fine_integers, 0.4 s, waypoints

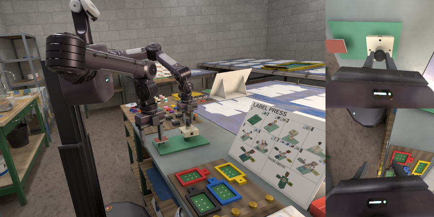R 353 -291 210, 0 0 -100, 82 58 0, 70. L 537 86 131, 0 0 -100, 97 24 0, 32. Base. Camera 429 -1051 575, -3 96 -29, 100 0 -9
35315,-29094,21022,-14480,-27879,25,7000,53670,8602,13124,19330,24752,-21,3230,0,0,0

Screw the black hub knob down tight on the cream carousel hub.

35329,-29081,21034,-14483,-27877,21,7000,53637,8665,13065,28589,13038,116,2046,-3,7,2
